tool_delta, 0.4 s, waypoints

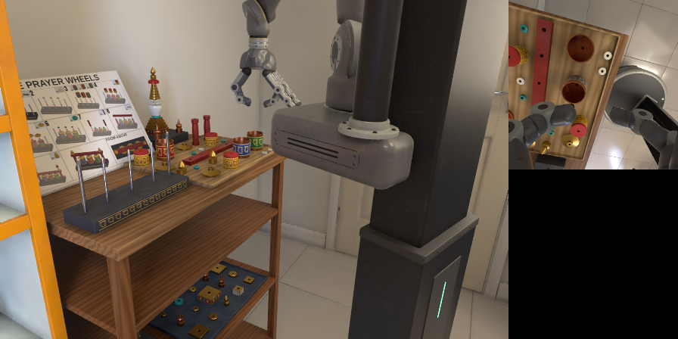R 13 224 1221, 0 100 0, 95 0 -32, 40, tips 0 -33 158, 30 123 158, 0 31 160, -30 123 158. Base. Camera 396, 1 34 94, 100 -2 0

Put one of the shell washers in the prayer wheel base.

R497468517497504484489t500507500i500502498m500494500r500502498
